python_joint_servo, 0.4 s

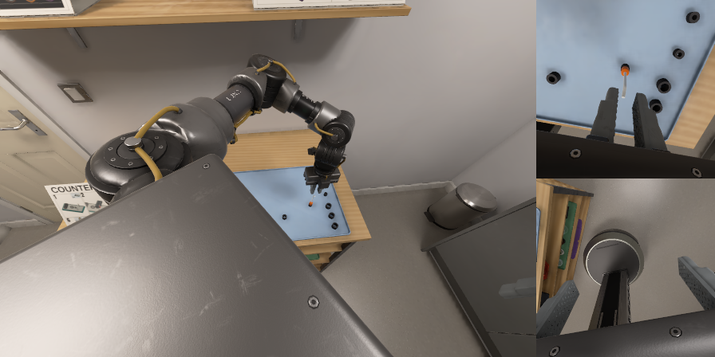R joints 125 33 -105 130 -74 25 -173, 409 -207 412, 0 0 -100, 0 -100 0, 110. L joints 82 35 -107 100 -70 -10 32, 489 257 128, 0 0 -100, 84 -54 0, 18. Torso joints 917. Base. Head 52 54. Camera 96 57 753, 37 46 -81, 78 -62 0
right.servo_j([2.178, 0.569, -1.838, 2.274, -1.292, 0.431, -3.014])
right.gripper.move(0.110)
left.servo_j([1.428, 0.613, -1.863, 1.750, -1.219, -0.178, 0.556])
left.gripper.move(0.018)
torso.move(0.917)
base.move(0.000, 0.000, 0.000)
head.move(0.899, 0.940)

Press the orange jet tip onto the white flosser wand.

right.servo_j([2.178, 0.568, -1.837, 2.274, -1.292, 0.432, -3.013])
left.servo_j([1.415, 0.613, -1.869, 1.742, -1.203, -0.190, 0.529])
head.move(0.898, 0.940)
